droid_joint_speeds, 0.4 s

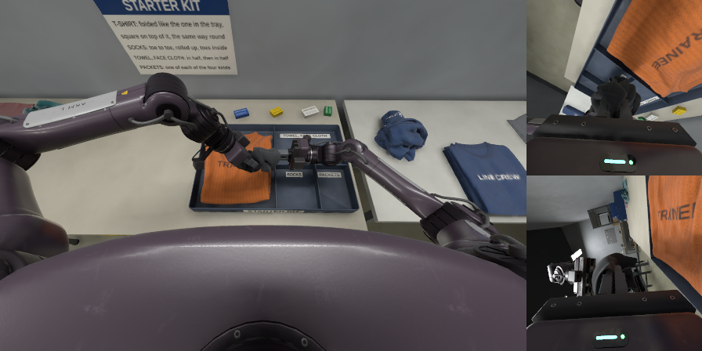R joints 26 43 -48 88 -44 46 -58, 448 -22 214, -2 100 3, -15 3 -99, 3. L joints 80 49 -86 121 -61 0 102, 404 34 241, 5 -50 -86, 85 47 -22, 10. Torso joints 843. Base. Head 0 63. Camera 119 0 713, 45 0 -89, 0 -100 0

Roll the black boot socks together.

[-0.13, -0.04, 0.18, 0.04, -0.12, -0.08, 0.61, 0.98, 0.00, 0.00, 0.00, 0.00, 0.00, 0.00, 0.00, 0.93, 0.000, 0.000, 0.000, 0.000, 0.00, 0.00]
